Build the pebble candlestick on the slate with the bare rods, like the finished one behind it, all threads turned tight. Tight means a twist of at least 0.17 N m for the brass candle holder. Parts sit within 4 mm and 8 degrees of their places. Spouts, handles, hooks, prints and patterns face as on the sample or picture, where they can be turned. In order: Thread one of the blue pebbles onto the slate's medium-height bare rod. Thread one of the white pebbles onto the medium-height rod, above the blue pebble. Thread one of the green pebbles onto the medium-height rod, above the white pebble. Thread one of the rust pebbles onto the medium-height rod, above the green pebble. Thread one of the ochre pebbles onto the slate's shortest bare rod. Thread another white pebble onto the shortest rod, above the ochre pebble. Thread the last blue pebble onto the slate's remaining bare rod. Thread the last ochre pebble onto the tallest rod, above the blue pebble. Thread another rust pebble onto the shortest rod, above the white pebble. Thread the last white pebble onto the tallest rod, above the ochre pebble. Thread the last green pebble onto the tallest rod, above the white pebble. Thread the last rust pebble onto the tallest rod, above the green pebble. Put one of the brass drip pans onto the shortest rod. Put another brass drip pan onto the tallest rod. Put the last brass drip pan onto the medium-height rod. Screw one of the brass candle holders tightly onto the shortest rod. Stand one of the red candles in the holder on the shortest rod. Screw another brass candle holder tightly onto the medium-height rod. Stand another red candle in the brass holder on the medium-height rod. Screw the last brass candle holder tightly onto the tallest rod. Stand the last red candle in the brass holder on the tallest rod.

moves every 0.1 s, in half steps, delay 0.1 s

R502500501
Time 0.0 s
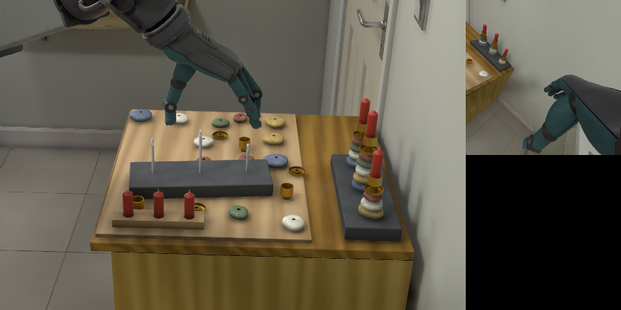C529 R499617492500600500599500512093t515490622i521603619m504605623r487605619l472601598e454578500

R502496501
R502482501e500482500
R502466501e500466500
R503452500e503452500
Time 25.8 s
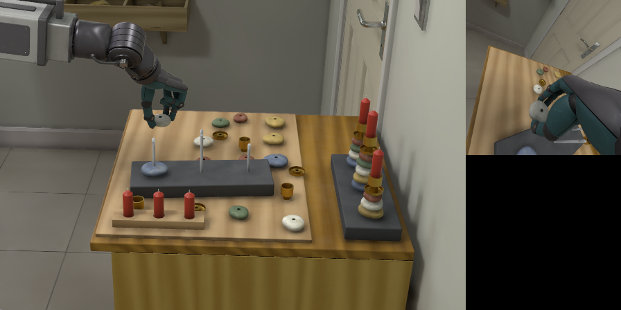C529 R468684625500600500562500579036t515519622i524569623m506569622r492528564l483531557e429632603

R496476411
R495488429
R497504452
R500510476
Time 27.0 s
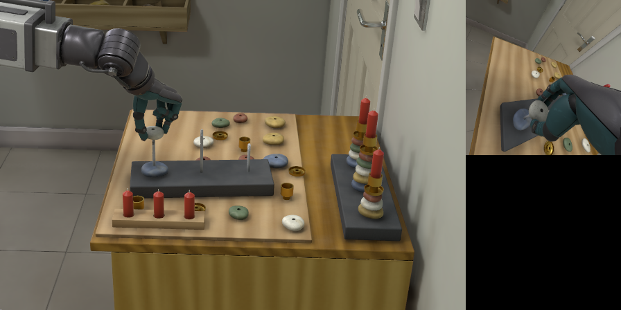C529 R467682606498600498562503579035t516519622i524570623m507569622r492528564l483531556e429629587

R503506500
R502506501
R500506500
R501506498
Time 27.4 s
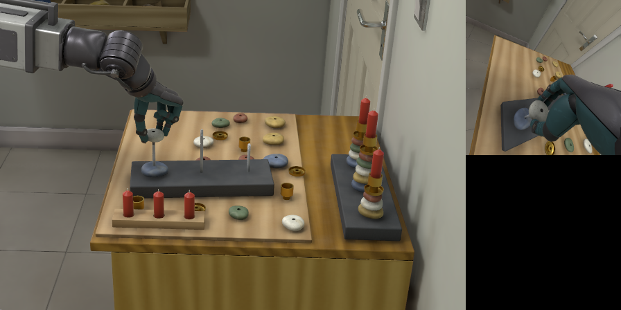C529 R467683607497600497561504579035t516519622i524570623m507569622r492528564l483531556e430630587

R501504498
hold
hold
R503500500
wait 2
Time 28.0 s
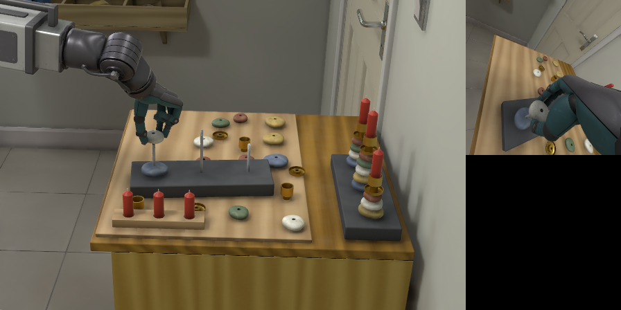C529 R467684607497600497561504579035t516519622i524570623m507569622r492528564l483531556e430631587

hold
R502500501
Rt501518496i498490498l500500501
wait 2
R500522500
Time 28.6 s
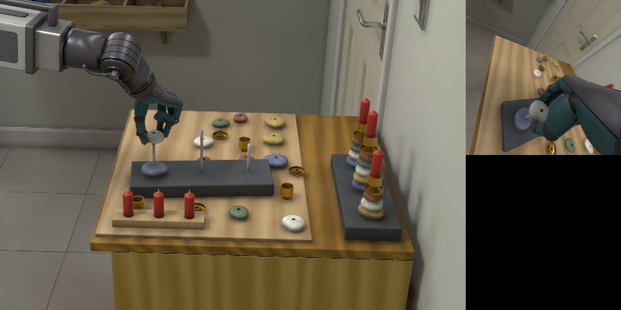C529 R467684607497600497561504579036t516519622i524570623m507569622r492528564l483531556e430631587

R500544500
R501556498
R501558498
R501548498
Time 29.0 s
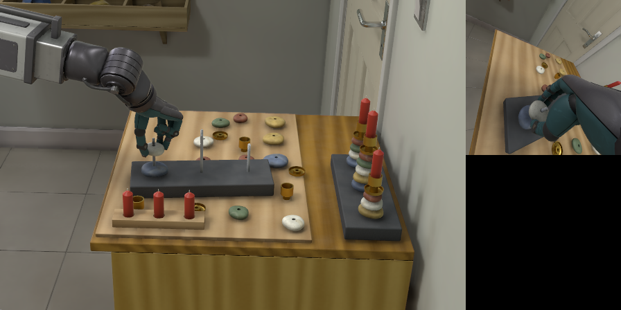C529 R467693607497600497561504579036t516519622i524570623m507569622r492528564l483531556e430637587

R500532500
R500516500
hold
hold
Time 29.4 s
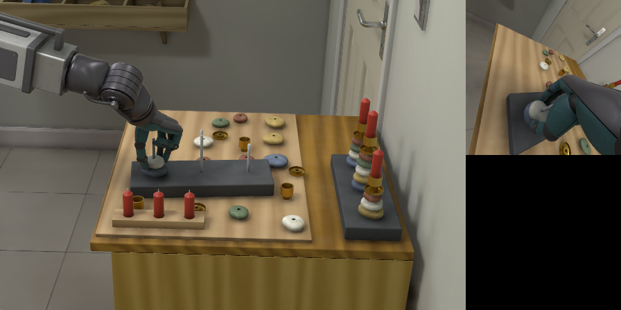C529 R467699607497600497561504579036t516519622i524570623m507569622r492528564l483531556e430643587

Rt500514497i499493499m500495499
R503498500t500505500i500498500m500498500r500500499
R503496500t500499500i500501500m500500499r500500501
R501494498m500500499r499500500
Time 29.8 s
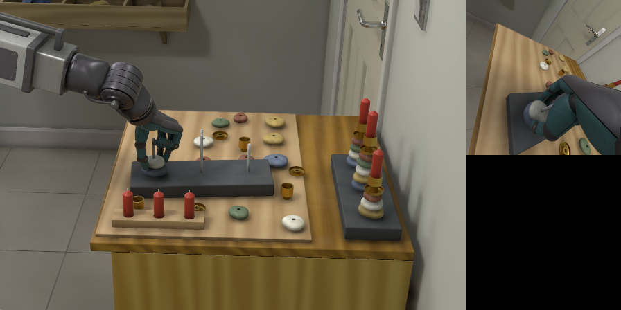C529 R467699607497600497561504579037t516518622i524570623m507570623r492528564l483531556e430643587

R501482498500502500500i500501500m500501500r500500499
R501464498t500499500m500501500r500500499
R501436498500502500500t500497500i500503500m500503500
R505418497500504500500t500494500i500508500m500509500r500500503l500499504
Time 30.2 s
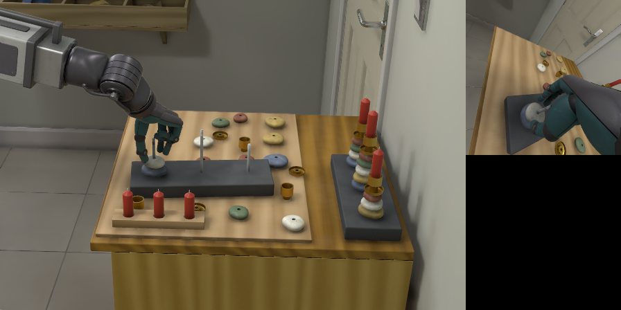C529 R467693607497600497562504579040t516517622i524572623m507571622r492528565l483531557e430640587

R523414486501506498500t500496500i500509500m500509501l500500504
R546428471501506498500t499499500r499502509l500501509
R571466456503508500500m500503500r499501506l500501506
R584500446503508500500l500500506
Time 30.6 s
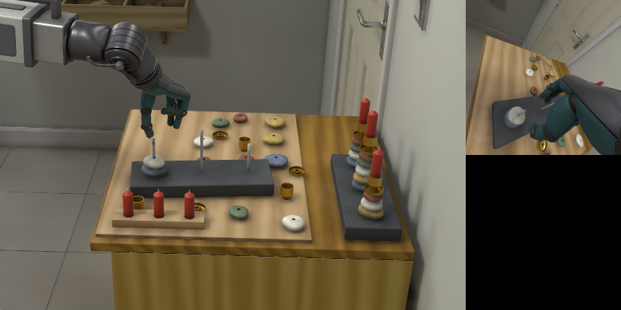C529 R473677603498600498565503576052t515513622i524581623m507580623r492529572l482531563e432626585

R590524443501508498500r500501503l500500505
R590534443500508497500r500501503
R587540446500508497500r500501503
R586542445500508497500l500501502
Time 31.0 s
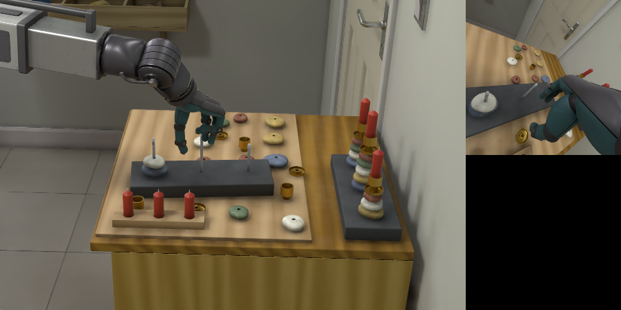C529 R491682592498600499569502572053t515513622i524581623m507581623r492531577l482531568e449629575

R583548448500508497500r500501501
R576556452501506498500
R559568464501506498500l500501501
R538574475
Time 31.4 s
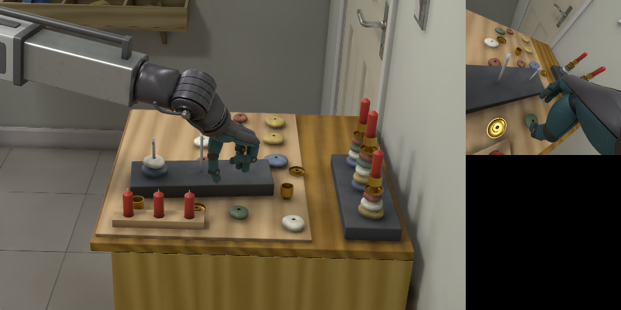C529 R508693581499600500573500569053t515513622i524581623m507581623r491532578l482532570e465638566

R519562487498504499500
R507544495
R500524500
hold
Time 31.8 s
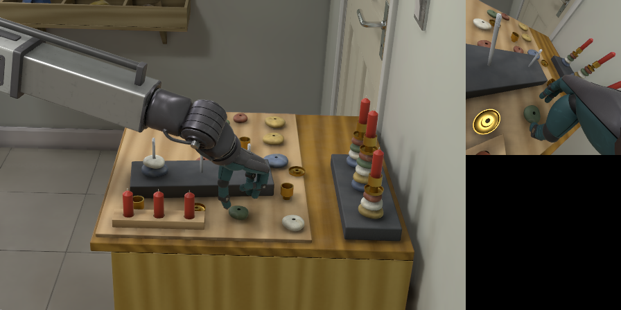C529 R511704579499600500574500567053t515513622i524581623m507581623r491532578l482532570e470649563

hold
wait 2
R502512501t500502500i500499500m499499500
R502524501t500504500m499498500r500500499
R502528501t501509499i499496500m500496500r500499496l501500498
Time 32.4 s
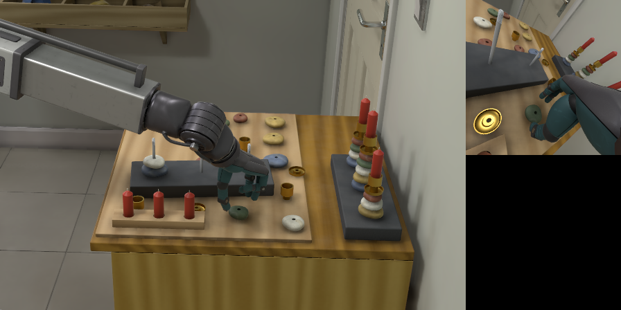C529 R511705579499600500574500567053t515514622i524581623m507581623r491532578l482532570e469651563

R500526500t500501500i499500500m500499500r500500499l501500500
R500522500t500504499i500497500m500497500r500499499l501500500
R500514500t500496500i500501500m500501500r500500501l500500502
R503508500
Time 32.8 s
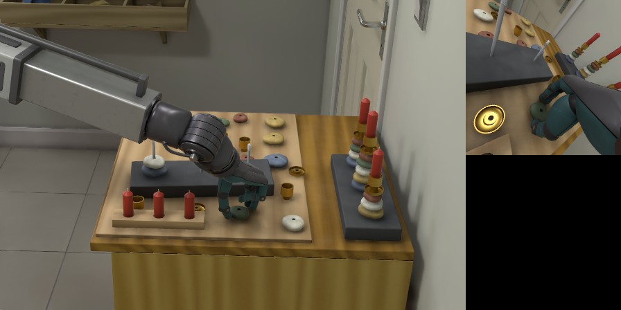C529 R511711579499600500574500567045t515519622i523579623m506578623r492531577l482532569e470656564

Rm500502500
Rm500503501
R500502500
Rt499500501i500499500m500500501
R500502500500500500500t500503500i500496500m500496500
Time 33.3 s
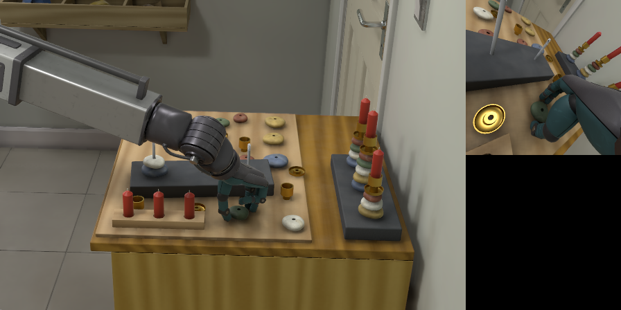C529 R512712579500600500574500567047t515516622i523580623m506578622r492531578l482532570e470656563

Rt500504500m500495500
Rt500504500i500496500m500495500
Ri500494500m500495500
Ri500494500m500495500
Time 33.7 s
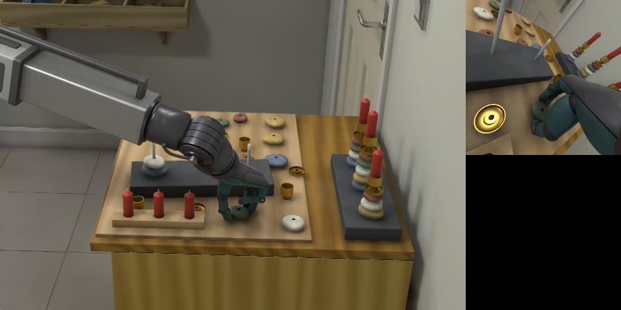C529 R511712579500600500574500567042t515518622i523576623m506574623r492531578l482532570e469656564

Rt500504500i500494500m500495500
Rt500505500i500494500m500495500
Rt500502500i500493500m500495500
Rt500504499i500497499m500498499
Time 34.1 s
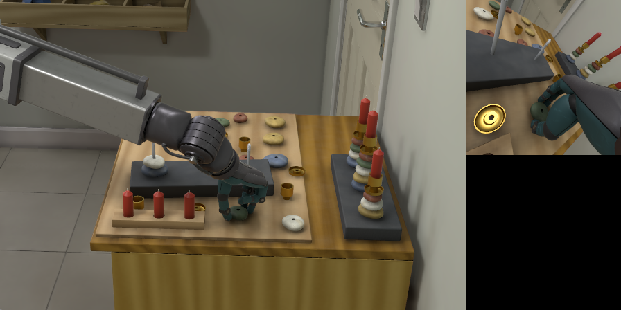C529 R511711579500600500574500567035t515519622i523569623m506569623r492531578l482532570e469656564

Rt501510498i500495499m500496499r500499498l501500499
Rt501517496i499493498m500494498r500499496l502499496
Rt501519496i499492498m500493498
Rt501519495i499490498m500491497r500499496l502499496
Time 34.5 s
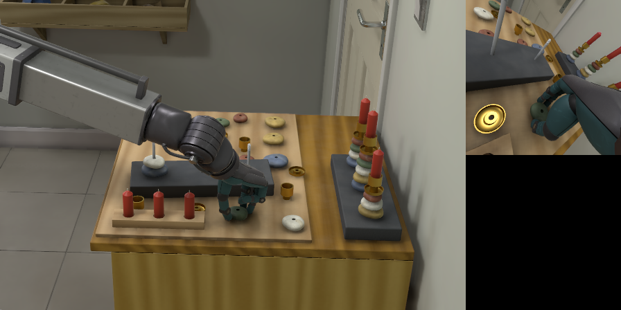C529 R511712579500600500574500567033t515520622i524567623m506568623r492531577l482531569e469656564

Rr500499496l502499496
Ri498490498r500499496l501499496
Rt502518496r500499496l501499496
R503500500r500499496
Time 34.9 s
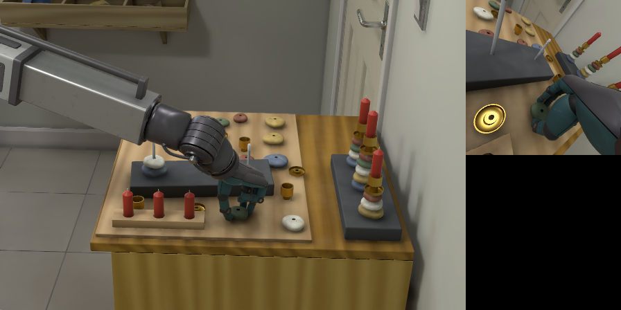C529 R511712579500600500574500567032t515521622i524567623m506568623r492530572l484530563e469656564

R503490500r500499496l500500498
R500474500r500499496
R495452503500498500500
R486436509500496500500r500500496l501501499
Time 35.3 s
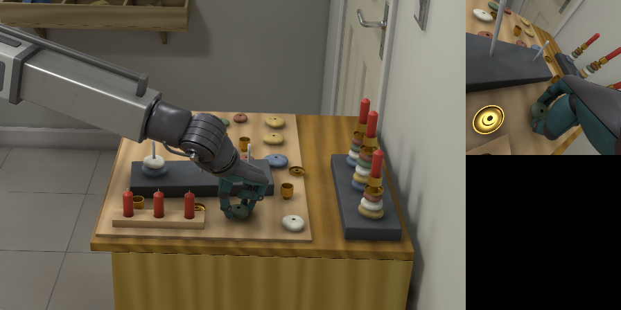C529 R512710579500600500574500567032t515520622i524567623m506568623r492528569l484529560e469654564

R465432522500494500500
R441438536500494500500
R427446547500494500500r500500497l500501499
R421454551502492501500
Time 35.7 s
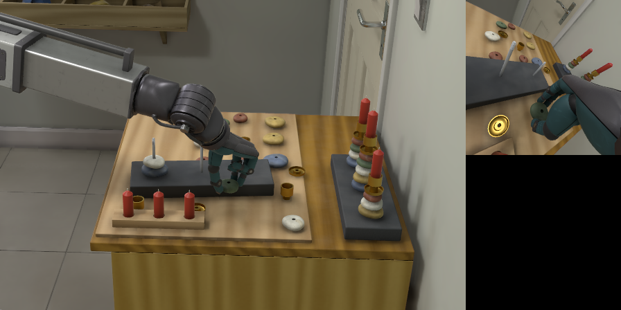C529 R504696583500600500572500570032t515520622i524567623m506568623r492528566l484530558e462642567

R418458551502492501500
R420462552502492501500
R417464555502492501500
R417464552502494501500
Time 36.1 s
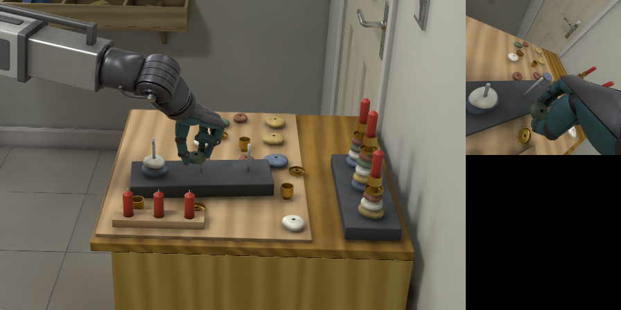C529 R489688593500600500568500573032t515520622i524567623m506568623r492528564l483531557e446634576

R424468548499494502500
R433478543
R451494532502496501500
R470508519
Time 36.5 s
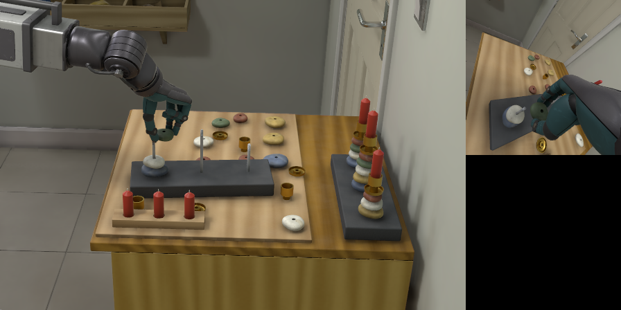C529 R471680604500600499565501576032t515520622i524567623m506568623r492528564l483531557e431629585

R489510506
hold
hold
hold
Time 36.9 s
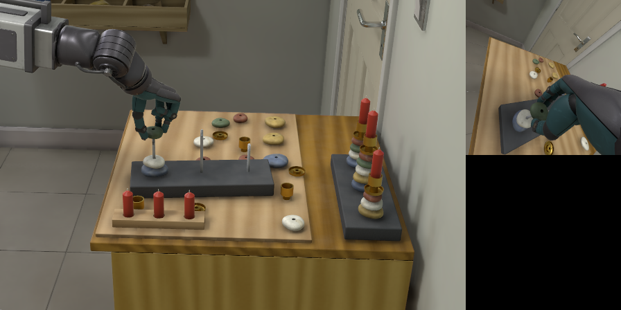C529 R467681607500600500564500577032t515520622i524567623m506568623r492528564l483531557e427630586

R502504501497500503500
R502506501495500506500
R502508501
R502508501
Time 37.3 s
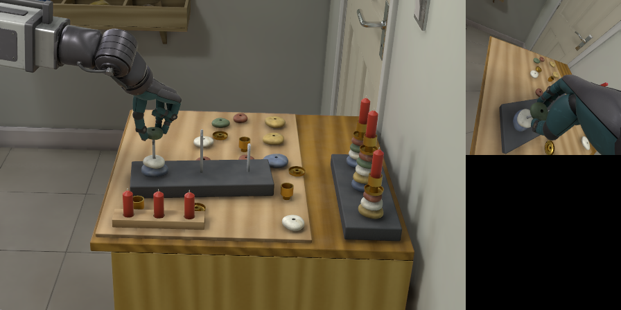C529 R467682607498600498564503577032t515520622i524567623m506568623r492528564l483531557e428630587

R501506498
R501506498
R501506498498500499500
R503506500
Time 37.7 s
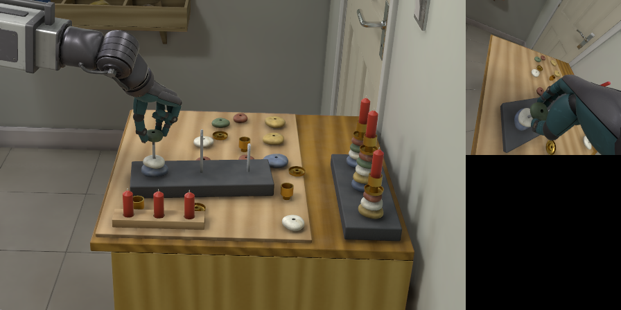C529 R467683607497600498564503577032t515520622i524567623m506568623r492528564l483531557e428631587

hold
hold
hold
R500514500
